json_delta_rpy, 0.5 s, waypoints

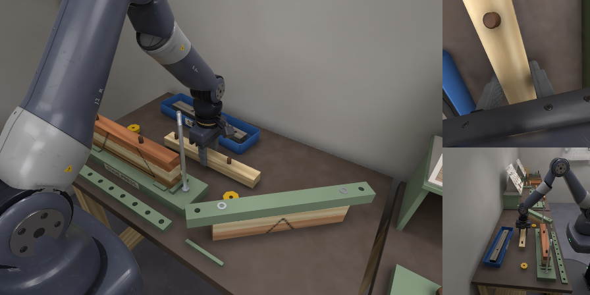R 518 24 827, 0 0 -100, -100 -2 0, 40. Base. Camera 26 -363 1363, 64 45 -62, 58 -81 2

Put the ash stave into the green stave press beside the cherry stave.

{"arm": {"position": {"x": 0.3, "y": -0.7, "z": 130.9}, "rotation": {"roll": -0.2, "pitch": -0.4, "yaw": 33.9}, "grip": 0.27}, "base": {"forward": 0.0, "left": 0.1, "turn_left": 0.0}}
